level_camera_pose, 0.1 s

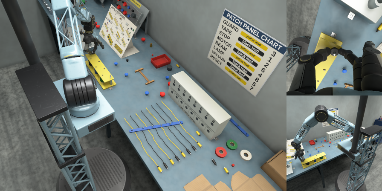R -347 1125 1420, -1 100 1, 57 0 82, 20, tips 0 -22 174, 30 101 174, 0 22 177, -30 97 176. Base. Camera 1228, 5 76 65, 100 -6 0
R413781605499600501557500582020t500500500i500500500m500500500r500500500 B500500500

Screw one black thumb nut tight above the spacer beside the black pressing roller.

R414782604499600500557500582005t500510496i500505497m500479491
